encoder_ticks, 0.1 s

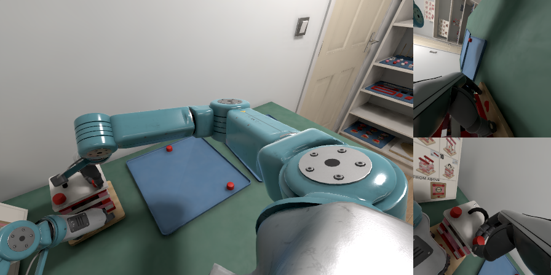R joints 75 47 -70 109 42 -82 68, 557 -225 143, 1 0 -100, 99 -17 1, 18, tips 15 31 124, 24 63 125, 6 65 125. L joints 71 -6 -84 50 91 -38 -82, 540 -167 23, 46 -22 -86, 40 92 -2, 46, tips 10 -5 123, 13 -89 125, 6 -43 73. Torso joints 290. Base. Head -59 37. Camera 119 -73 559, 41 -68 -60, -86 -52 0
2900,2586,1248,3286,2522,1113,2821,18,15,31,124,24,63,125,6,65,125,2861,1980,1088,2622,3088,1619,1120,46,10,-5,123,13,-89,125,6,-43,73,290,0,0,2048,1378,2471

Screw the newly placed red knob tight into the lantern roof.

2902,2585,1249,3280,2527,1110,2820,4,15,39,122,23,61,124,6,60,123,2854,1973,1088,2603,3094,1613,1105,45,16,-5,124,15,-87,126,6,-43,72,290,0,0,2048,1379,2471
